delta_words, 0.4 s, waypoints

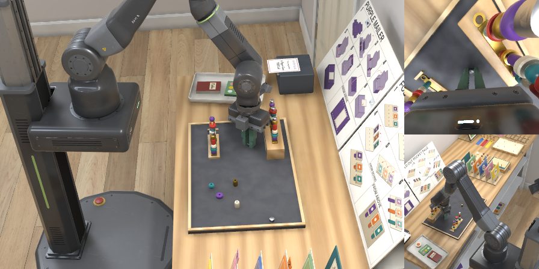R 62 1219 1423, 0 100 0, 82 0 -58, 11. Camera 1244, -4 64 77, 100 6 0

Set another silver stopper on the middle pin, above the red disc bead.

R left 7 up 32 away 1 tipaway 0 close 11
